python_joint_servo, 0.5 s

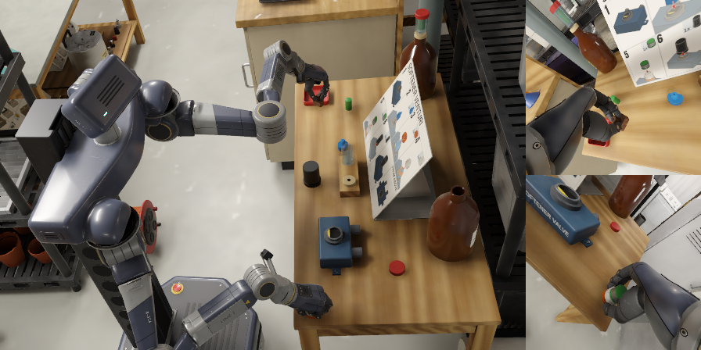R joints 59 52 -88 103 38 -65 24, 506 -174 21, 0 -1 -100, 95 31 0, 27, tips 16 24 124, 23 66 126, 6 67 125, -10 43 56, -22 42 51. L joints 4 87 90 84 -54 -72 -64, 476 556 131, 0 -1 -100, -87 -50 1, 6, tips 15 -36 124, 24 -58 125, 6 -57 126, -10 -43 56, -22 -42 51. Torso joints 496. Base. Camera 666 -978 1462, -18 65 -74, 98 13 -13
right.servo_j([1.036, 0.903, -1.543, 1.793, 0.660, -1.129, 0.416])
right.gripper.move(0.027)
right.move_thumb(0.016, 0.024, 0.124)
right.move_index(0.023, 0.066, 0.126)
right.move_middle(0.006, 0.067, 0.125)
right.move_ring(-0.010, 0.043, 0.056)
right.move_little(-0.022, 0.042, 0.051)
left.servo_j([0.077, 1.516, 1.568, 1.471, -0.944, -1.256, -1.117])
left.gripper.move(0.006)
left.move_thumb(0.015, -0.036, 0.124)
left.move_index(0.024, -0.058, 0.125)
left.move_middle(0.006, -0.057, 0.126)
left.move_ring(-0.010, -0.043, 0.056)
left.move_little(-0.022, -0.042, 0.051)
torso.move(0.496)
base.move(0.000, 0.000, 0.000)

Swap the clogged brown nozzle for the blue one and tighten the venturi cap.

right.servo_j([1.037, 0.900, -1.547, 1.790, 0.657, -1.125, 0.414])
right.gripper.move(0.012)
right.move_thumb(0.017, 0.038, 0.121)
right.move_index(0.022, 0.057, 0.124)
right.move_middle(0.006, 0.061, 0.123)
right.move_ring(-0.011, 0.044, 0.055)
right.move_little(-0.022, 0.041, 0.051)
left.servo_j([0.356, 1.441, 1.590, 1.144, -0.978, -1.033, -0.871])
left.gripper.move(0.000)
left.move_thumb(0.015, -0.050, 0.120)
left.move_index(0.023, -0.052, 0.123)
left.move_middle(0.006, -0.050, 0.122)
left.move_ring(-0.010, -0.043, 0.055)
torso.move(0.497)
